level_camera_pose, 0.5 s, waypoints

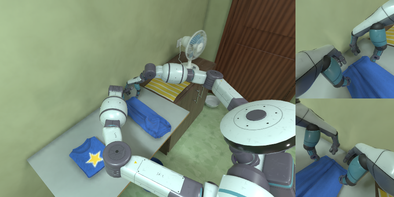R -122 908 1010, -11 97 -20, -88 0 48, 54, tips 21 21 153, 30 95 154, 6 95 154. L -197 911 933, 18 98 11, 52 0 -86, 54, tips 21 -21 153, 30 -95 155, 6 -95 154. Camera 970, 0 69 73, 100 0 0
R470727502489597480412500548054t500500500i500500500m500500500 L451728483518598511552500414054t500500500i500500500m500500500

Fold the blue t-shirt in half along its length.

R470735501489598482414500551054 L454736484517598512555500416055
